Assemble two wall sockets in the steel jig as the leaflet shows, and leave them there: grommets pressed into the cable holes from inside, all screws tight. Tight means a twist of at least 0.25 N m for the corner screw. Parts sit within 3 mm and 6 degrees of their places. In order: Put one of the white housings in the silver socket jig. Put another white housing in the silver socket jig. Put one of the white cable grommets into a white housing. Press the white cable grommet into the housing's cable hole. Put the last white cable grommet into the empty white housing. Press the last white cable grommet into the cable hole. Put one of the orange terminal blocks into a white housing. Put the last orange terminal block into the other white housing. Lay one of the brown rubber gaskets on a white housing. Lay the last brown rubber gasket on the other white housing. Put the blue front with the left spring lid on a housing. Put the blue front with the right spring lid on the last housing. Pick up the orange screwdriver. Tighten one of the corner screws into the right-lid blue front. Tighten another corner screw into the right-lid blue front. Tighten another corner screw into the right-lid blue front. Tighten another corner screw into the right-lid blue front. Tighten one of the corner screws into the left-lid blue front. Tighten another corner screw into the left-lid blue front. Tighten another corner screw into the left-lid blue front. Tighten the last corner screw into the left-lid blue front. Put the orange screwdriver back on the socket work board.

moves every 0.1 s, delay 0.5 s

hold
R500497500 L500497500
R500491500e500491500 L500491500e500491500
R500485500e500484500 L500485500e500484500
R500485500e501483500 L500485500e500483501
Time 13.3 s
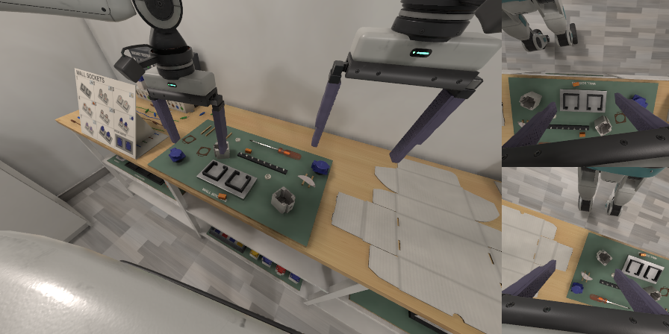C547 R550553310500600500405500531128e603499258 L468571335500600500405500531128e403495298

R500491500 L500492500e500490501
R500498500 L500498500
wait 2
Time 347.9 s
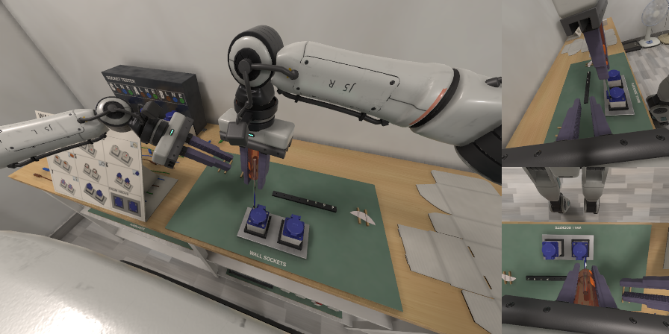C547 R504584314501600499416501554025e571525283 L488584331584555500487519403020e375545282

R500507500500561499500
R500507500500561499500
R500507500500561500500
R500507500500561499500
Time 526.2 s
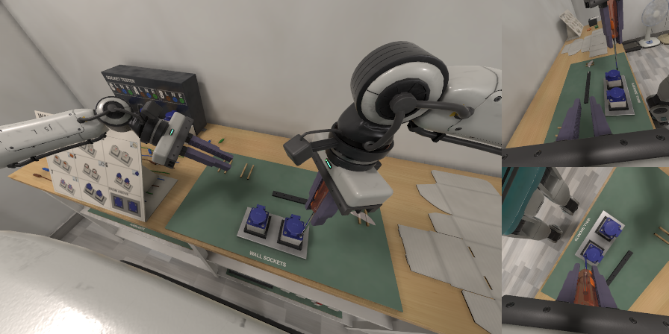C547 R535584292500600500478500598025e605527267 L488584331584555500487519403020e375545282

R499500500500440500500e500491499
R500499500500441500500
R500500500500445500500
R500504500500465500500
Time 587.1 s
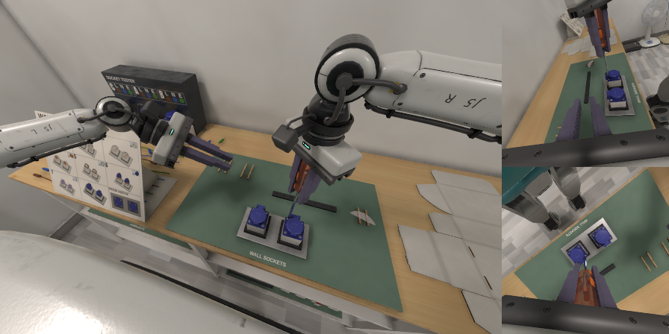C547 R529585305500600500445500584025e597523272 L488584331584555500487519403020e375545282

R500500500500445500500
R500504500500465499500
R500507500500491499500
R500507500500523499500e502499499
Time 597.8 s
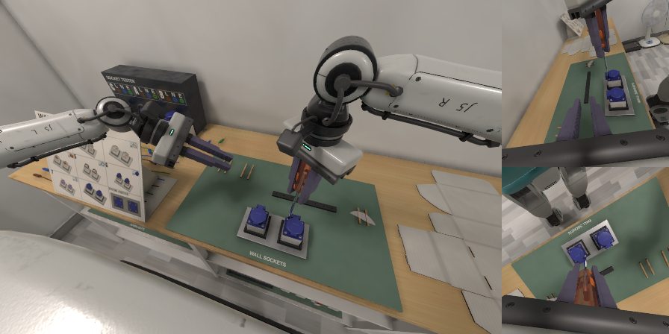C547 R529585305500600500436500577025e597526273 L488584331584555500487519403020e375545282

R499503500500465500500
R500506500501492499500
R501507500500523499500
R502507501500548500500
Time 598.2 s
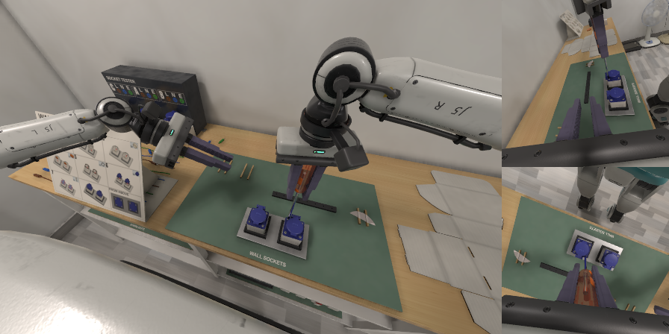C547 R529585305500600500400500498025e596528273 L488584331584555500487519403020e375545282

R502508501500559499500
R501508502499561499500
R501508502499562499500e501497499
R501508501500562499500e500494499
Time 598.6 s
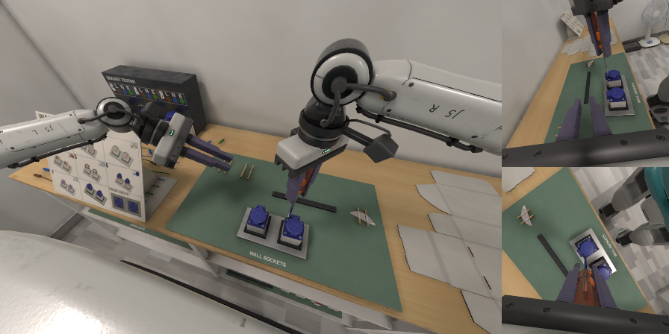C547 R529586305500600500414500449025e596530274 L488584331584555500487519403020e375545282

R501508500500562499500
R502508500500562499500
R501508500500561499500
R501508500500561499500
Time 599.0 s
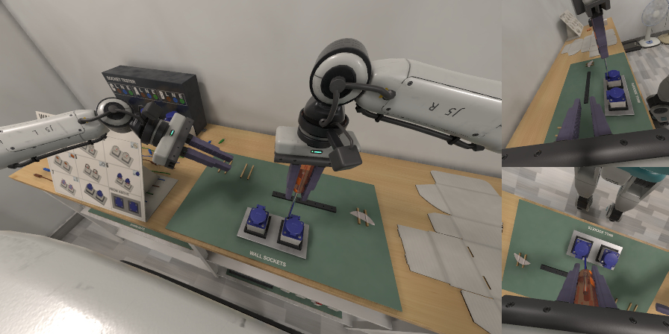C547 R529586306500600499403500524025e596529274 L488584331584555500487519403020e375545282

R501508500500562499500
R501508499501562499500
R501508499501562499500
R501508500500562499500
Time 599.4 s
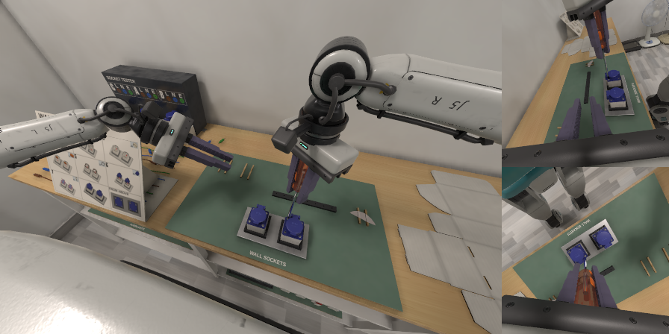C547 R529585306500600499459501591025e596525274 L488584331584555500487519403020e375545282

R501508500500562499500
R500508500500562499500e500491498
R500508500500562499500e500491498
R500508500500561499500
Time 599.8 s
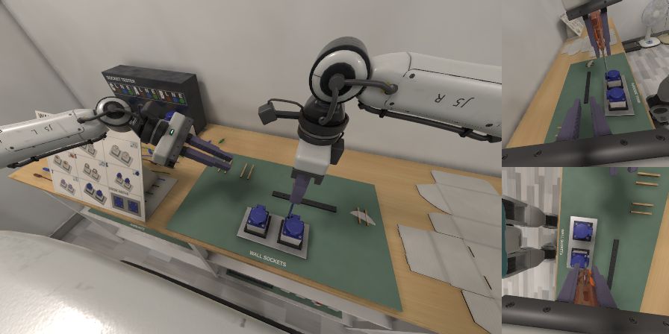C547 R529585305501600499545501589025e596523273 L488584331584555500487519403020e375545282

R500508501500561499500
R500508501500562499500
R500508501501562499500
R501508501501558499500
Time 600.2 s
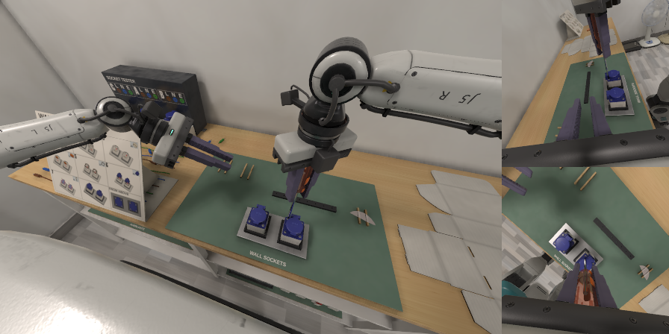C547 R529585305500600499598500520025e596520272 L488584331584555500487519403020e375545282

R501508501500537499500
hold
R501508500500504500500
hold
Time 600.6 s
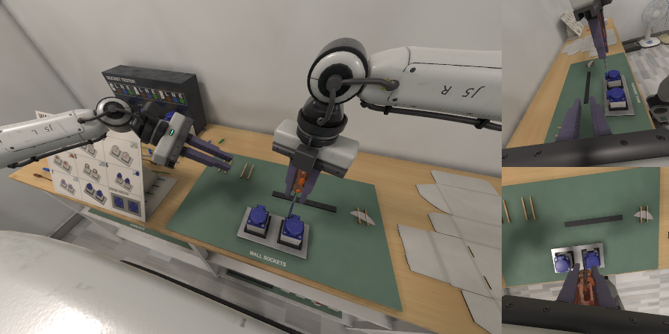C547 R528586305501600499577499436025e595516272 L488584331584555500487519403020e375545282

hold
R501504499501501500500
R502500499501497500500
R502500499501476501500
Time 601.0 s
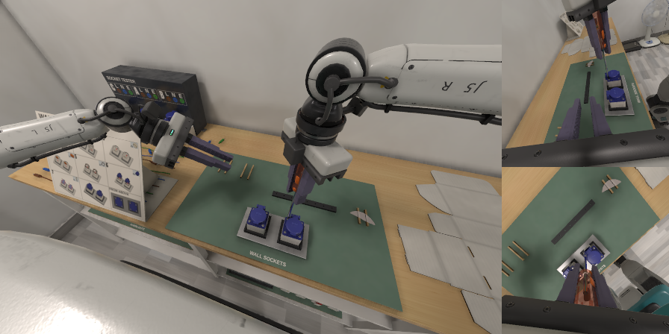C547 R528586306501600499533498406025e594514272 L488584331584555500487519403020e375545282

R501500499500454500500
R500500499500443500500
R500500500500441500500
R501500500500441500500
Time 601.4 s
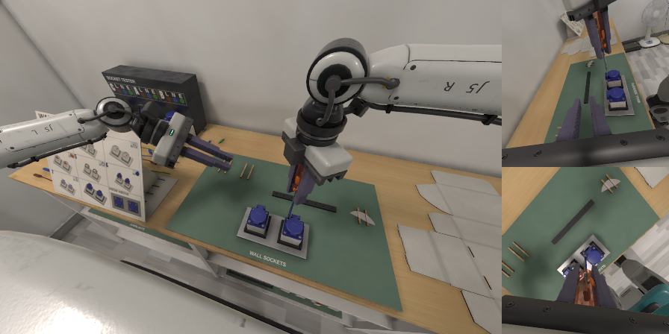C547 R528586305501600499532499405025e595514271 L488584331584555500487519403020e375545282

R501500500500441500500e503506500
R501499500500440500500
R500500500500440500500
R500500501500441500500
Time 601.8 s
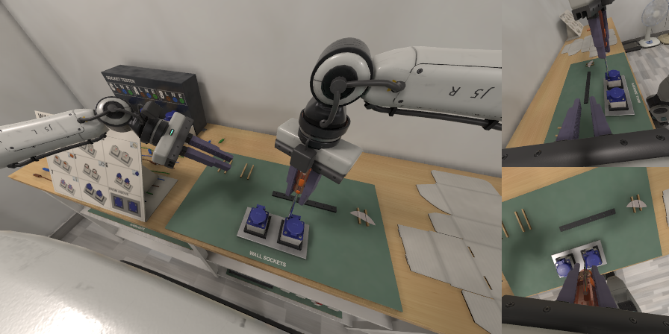C547 R529585305500600500579500439025e596517271 L488584331584555500487519403020e375545282

R501500501500441500500
R501500500500440500500
R500500500500440500500
R500500501500441500500
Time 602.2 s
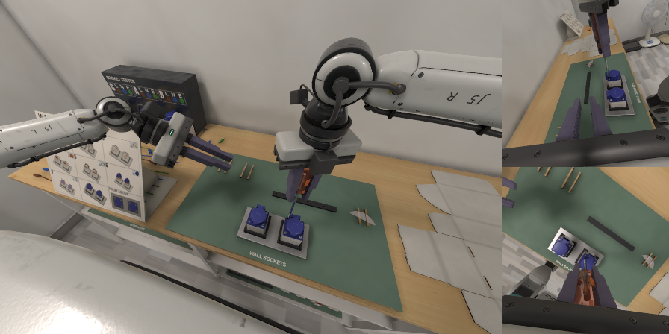C547 R529585305500600500597500524025e597520272 L488584331584555500487519403020e375545282

R500500501500441500500e501503500
R500500500500441500500
R500500501500440500500
R500500500500440500500
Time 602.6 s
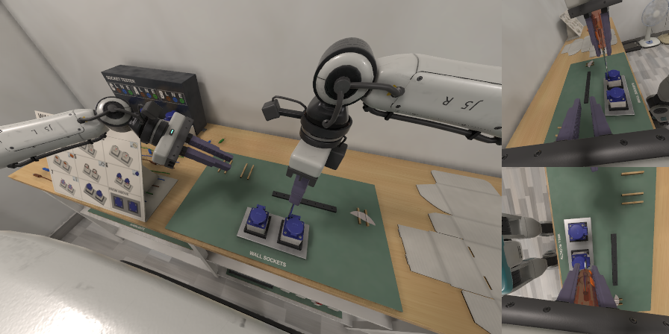C547 R529585305500600500542500591025e597524272 L488584331584555500487519403020e375545282

R499500501500441500500
R499500500500441500500
R499500500500440500500
R499500500500440500500
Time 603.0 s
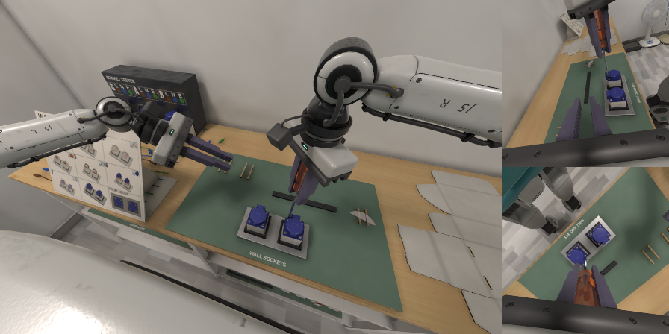C547 R529585305500600500455500589025e597526273 L488584331584555500487519403020e375545282

R500500500500445500500
R500504500500466500500
R500507500501492500500
R501508500500522499500
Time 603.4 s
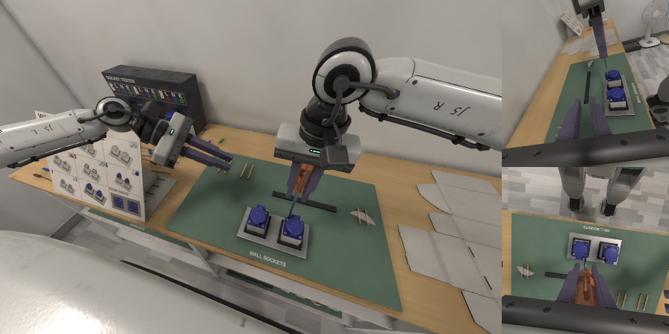C547 R529585305500600500402500521025e596529273 L488584331584555500487519403020e375545282

R501508501500546499500e501496499
R501507501500557499500
R501507501499559499500
R501507501499559499500
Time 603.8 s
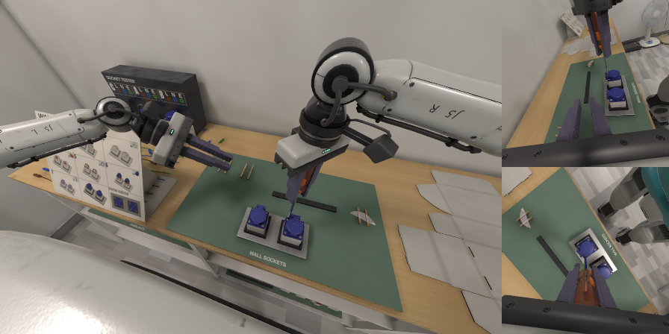C547 R529585305500600499414500449025e596531274 L488584331584555500487519403020e375545282

R501507500500559499500
R501507500501560499500
R501507500501560499500
R501507500500560500500
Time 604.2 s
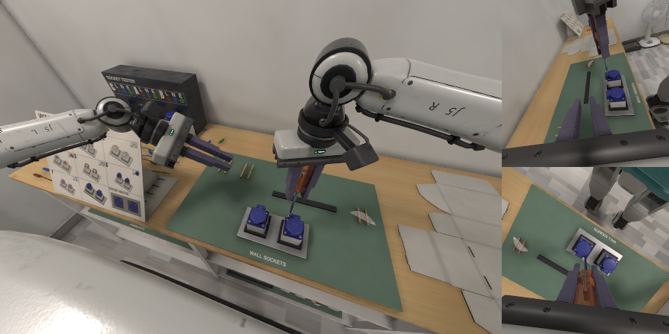C547 R529585306501600500400501501025e596528274 L488584331584555500487519403020e375545282

R501508500500560500500
R501508500501560499500
R501508500501560499500
R501508500501560499500
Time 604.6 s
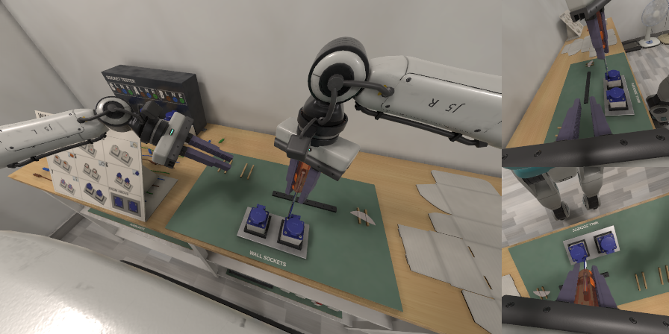C547 R529585306501600499436501577025e595527274 L488584331584555500487519403020e375545282

R501508500501560499500e502494498
R500508500500560499500e500493499
R500508500500560499500
R500508500501560499500
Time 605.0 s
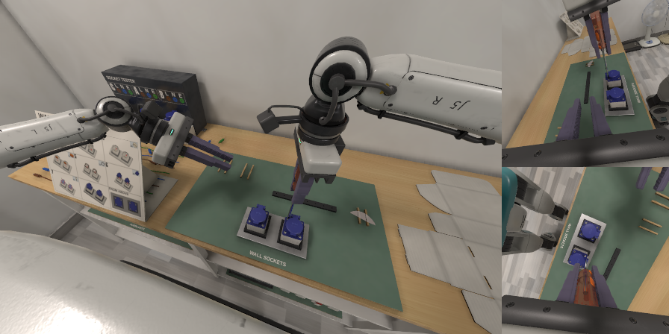C547 R529585306501600499518501598025e596525274 L488584331584555500487519403020e375545282

R500508500500560499500
R500508501500560499500
R500508501500560499500
R500508501500560499500
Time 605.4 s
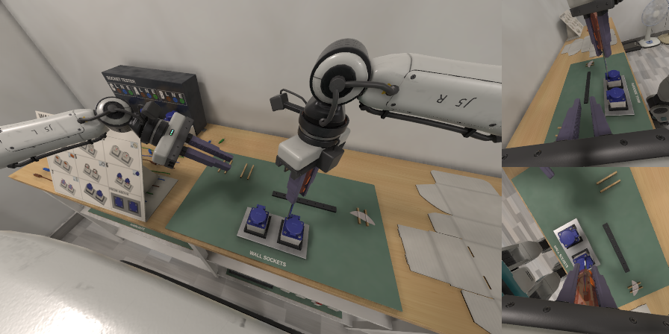C547 R529586305500600499587500549025e596522273 L488584331584555500487519403020e375545282

R501507500500556499500
R501504499501536500500
R502501499501510500500
R502500499500479500500
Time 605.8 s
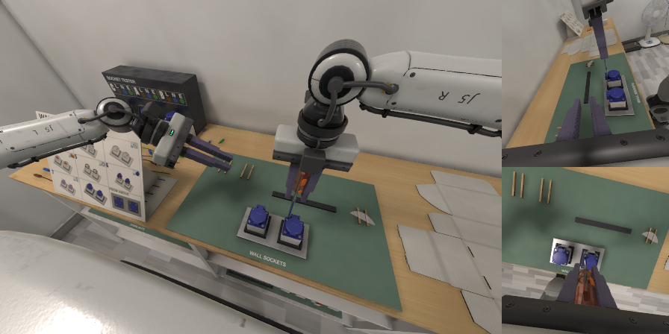C547 R528586305500600499594499465025e595519273 L488584331584555500487519403020e375545282

R501501499500458500500
R500505500501464500500
R500508500500481500500
R500509500500493500500
